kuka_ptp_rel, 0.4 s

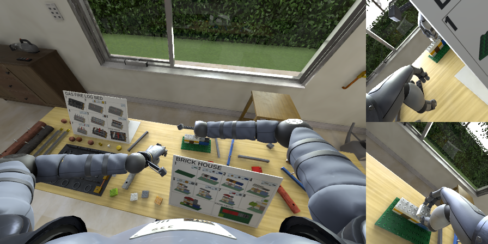R joints 65 25 -104 88 26 -65 97, 561 -86 99, -1 0 -100, 99 -15 0, 25, tips 15 26 124, 23 66 125, 6 66 125, -10 43 56, -22 42 51. L joints 48 49 -97 121 7 -57 73, 392 120 106, 0 0 -100, -91 40 0, 55, tips 15 -12 124, 23 -81 125, 7 -82 125, -10 -40 66, -21 -39 59. Torso joints 841. Base. Head 0 52. Camera 126 0 766, 62 0 -78, 0 -100 0

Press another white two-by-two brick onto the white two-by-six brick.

R: PTP_REL {A1 -1.32, A2 1.13, A3 -1.00, A4 2.85, A5 -6.87, A6 -0.73, A7 3.27}
R: GRIP(10.4)
L: PTP_REL {A1 0.01, A2 0.02, A3 0.00, A4 -0.03, A5 0.03, A6 0.06, A7 -0.01}
L: GRIP(54.4)
